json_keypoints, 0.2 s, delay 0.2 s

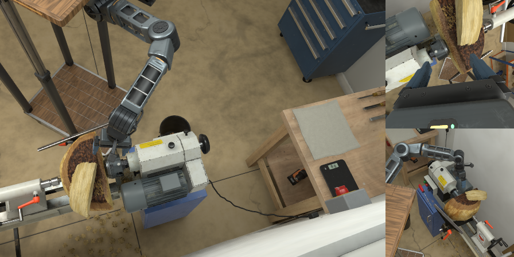R 685 -517 1306, -17 -23 -96, -82 -51 26, 94. Camera 977 -786 2394, -6 42 -91, 88 45 15
{"arm": {"points": [705.1, -490.3, 1421.0, 731.9, -488.4, 1290.9, 638.4, -546.5, 1320.8]}}

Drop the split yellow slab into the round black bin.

{"arm": {"points": [650.9, -568.9, 1459.4, 702.1, -592.6, 1339.1, 594.5, -627.1, 1354.2]}}
